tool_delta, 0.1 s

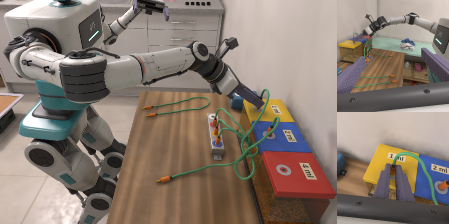R 276 424 657, 79 60 9, 11 0 -99, 12. L -68 296 1147, 10 7 -99, -96 -24 -12, 128. Base. Camera 603, 1 58 82, 100 -1 0

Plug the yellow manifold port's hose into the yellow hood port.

R491501506500498500488 L500499500500500500500 B500500500
